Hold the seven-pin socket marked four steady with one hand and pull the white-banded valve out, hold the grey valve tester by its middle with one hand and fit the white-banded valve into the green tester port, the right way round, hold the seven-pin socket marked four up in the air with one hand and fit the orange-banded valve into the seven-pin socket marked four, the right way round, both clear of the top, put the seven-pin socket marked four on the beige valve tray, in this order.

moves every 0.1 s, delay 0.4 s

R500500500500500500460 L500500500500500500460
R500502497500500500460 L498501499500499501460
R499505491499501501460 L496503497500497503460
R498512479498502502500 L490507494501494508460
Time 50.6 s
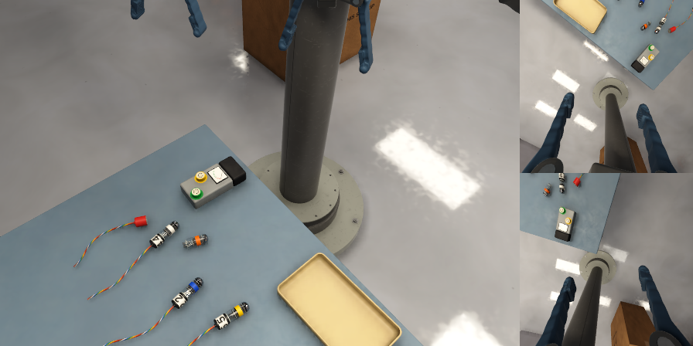C553 R457629438500600500409500541124e398575497 L528618400500600500409500541124e603576372

R497520466496503503460 L483511489502489513460
R496527452495505504460 L476515485504485518460
R496533442494506504460 L471518482506482521460
R495537436493506505460 L468520480507481523460
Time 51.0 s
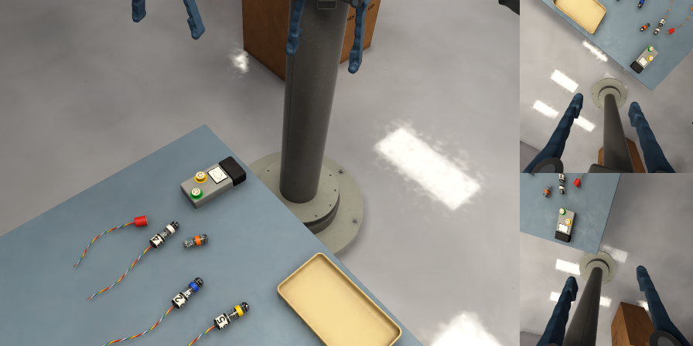C553 R457631436499600499409500542092e399576495 L527619399497600500408497538084e604578372

R495539434493506505461e520523462 L467520479508480524476
R494539432492506506500e522525462 L466520479509480525500
R494539432492507505500 L467520479511480525500
R494539432491507505500 L468519479512481525500
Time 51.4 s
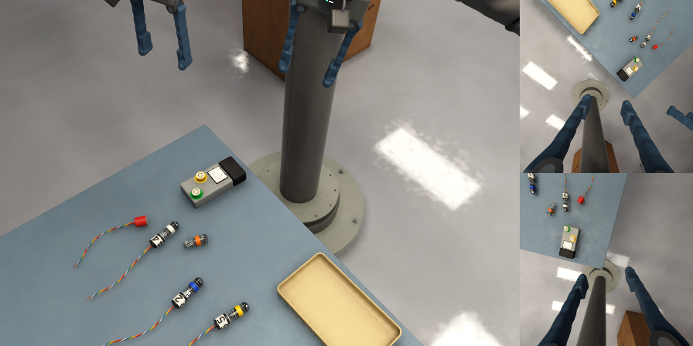C553 R455641418495600494412498547049e403580485 L518624394475597503405475520044e611589373

R494539432491507505500 L469518480512483524500
R495539432491506505500 L474515483511486520500
R495538432490506505500 L480511487509489516500
R494538432490506505500e539531467 L487507491506493511500
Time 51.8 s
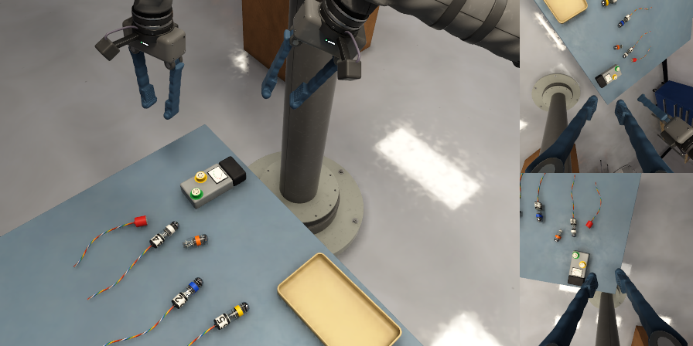C553 R453653396489599488416497554036e412588472 L507631387450586506414450495036e619601377

R494538433490506505500e544532468
R495538438491505505500
R496537446492505504500e545523474 L499500499
R497532460494503503500e537516481
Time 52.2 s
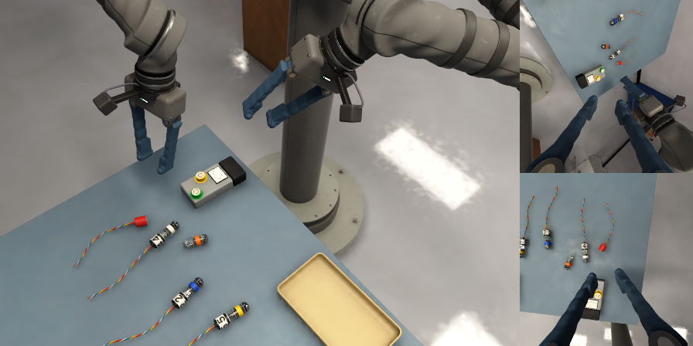C553 R451666374482596480420498560036e423596460 L499635382433574507427436477036e624608381

R498524474495502502500
R499516486
hold
R499503497
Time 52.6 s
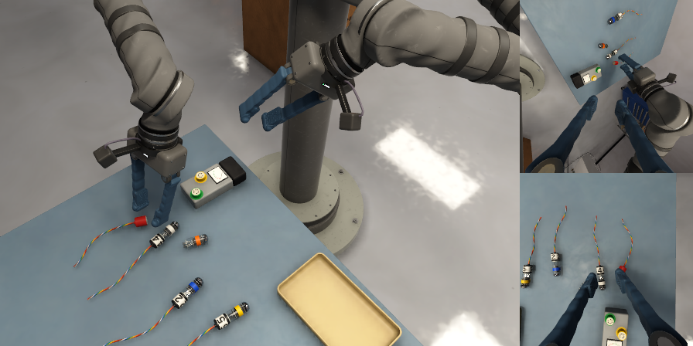C553 R450678356477594474424499565036e439605451 L499636382431573507428434476036e624609381

hold
hold
hold
hold
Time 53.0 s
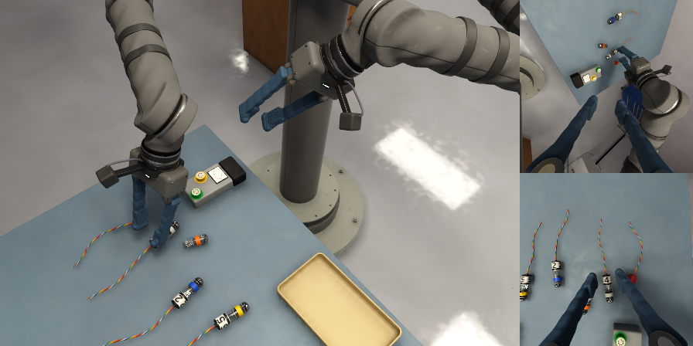C553 R450682352476593472424500565036e442607449 L499636382431572507428434476036e624609381

R500503500
R500507499500501500500
R500513499
R500518498500501501500
R500520499
R500519499
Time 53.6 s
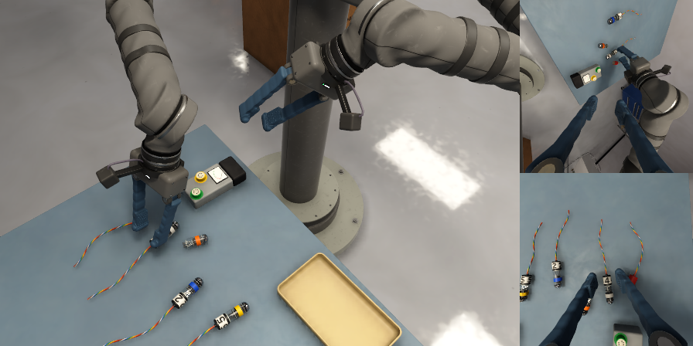C553 R450683352476593472424500565036e442607449 L499636382431572507428434476036e624609381

R500517500499501500500
R500514500
R500509500
R500505500500500500500
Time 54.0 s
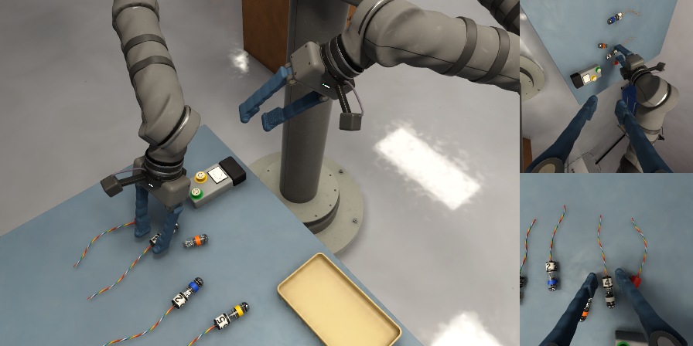C553 R450689352475593472425499566036e445611449 L499636382431572507428434476036e624609381

hold
R500504500500500500490
R500504500500500500490
R500504500500500500490
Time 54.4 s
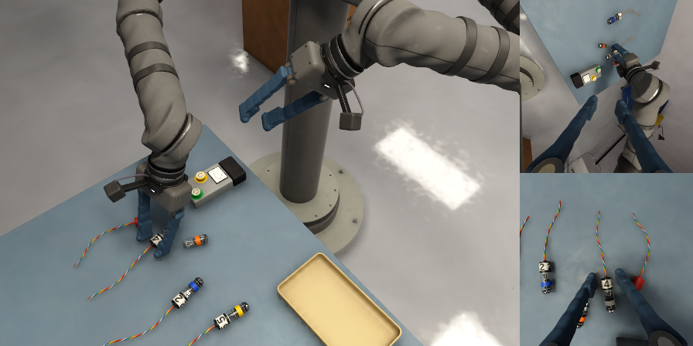C553 R450692352475593472425500567036e446612449 L499636382431572507428434476036e624609381

hold
R500504500500500500490
R500504499500500500490
R500504499500500500490
R499503500500500500490
R499503500500500500491
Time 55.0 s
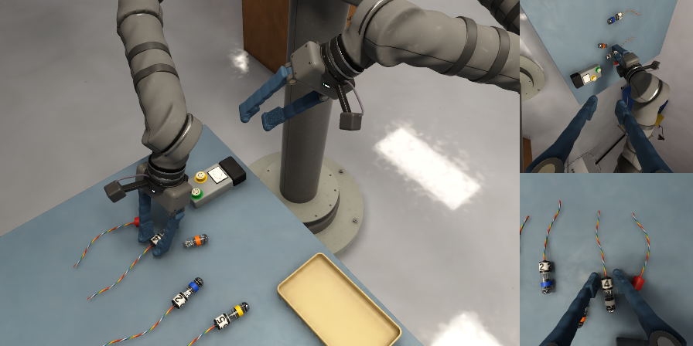C553 R450692352475593472425500567025e446612449 L499636382431572507428434476036e624609381

R499503500500500500491
hold
hold
hold
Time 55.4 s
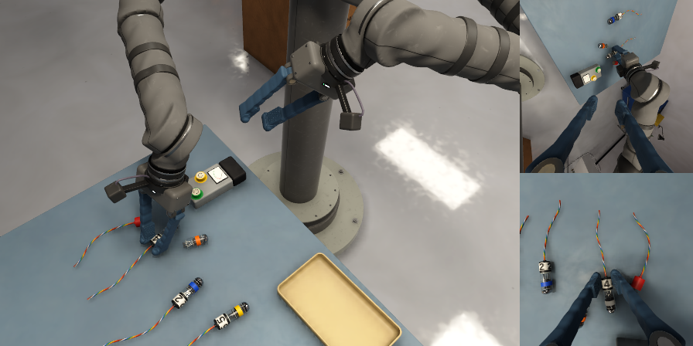C553 R450692352475593472425500567018e446612449 L499636382431572507428434476036e624609381

hold
hold
hold
R499498500
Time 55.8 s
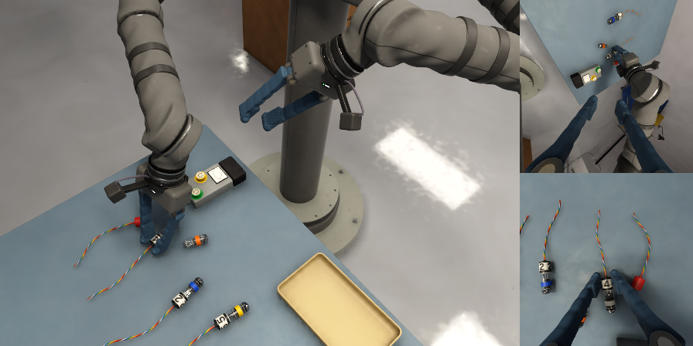C553 R450692352475593472425500567018e446612449 L499636382431572507428434476036e624609381

R499492500
R500480501500501499500
R501467503500502498500
R505458510501508493500 L499502503501499502500
R508454520502515488500 L497504507503497504500
R513452533504524482500e469478513 L490509509506495508500
R517452543506532477500 L482515507509493512500
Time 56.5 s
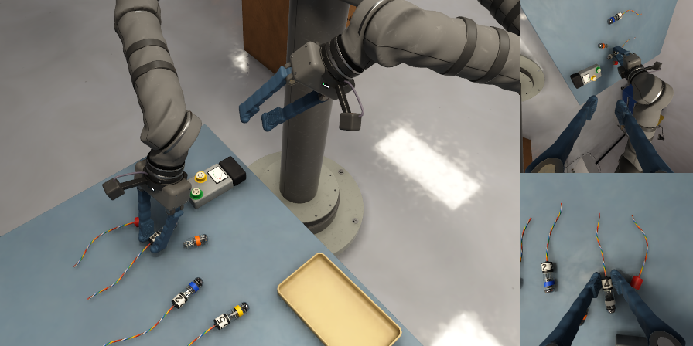C553 R450689352475593472426500567018e445611449 L499636382431572507428434476036e624609381

R519455549508537475500 L472522498511492514500
R520460549511540474500 L464527488511492514500
R518472543513539475500 L461527482509493512500
R515484535514537477500 L462525482507495508500
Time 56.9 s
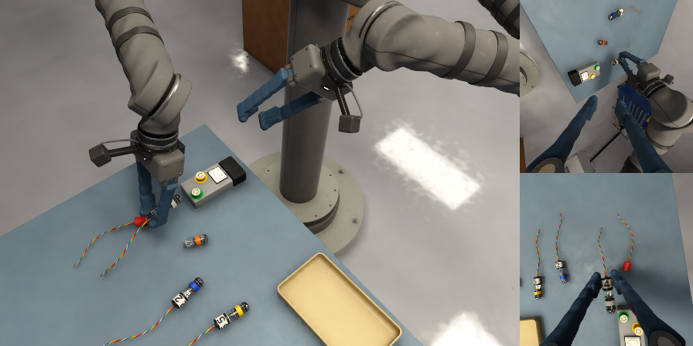C553 R453672361486597478444510582018e434602453 L496638384426567507435431469036e626612383

R511495525512530482500 L470519487504497505500
R507502516510523487500 L479513493
R504504508506514493500 L488507497
hold
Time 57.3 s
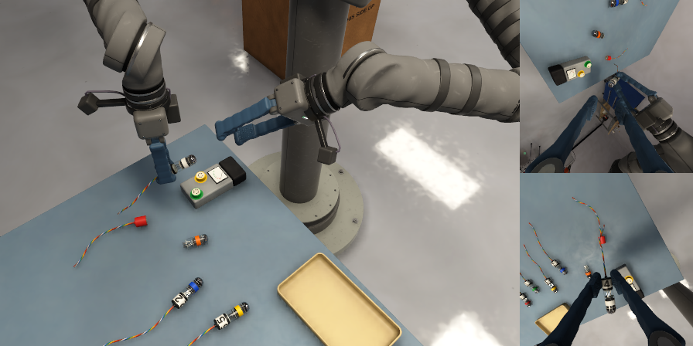C553 R459662375507599492488509599018e426600459 L484647379417555508447427456036e620623384

R501501501501502499500
hold
L500500500
hold
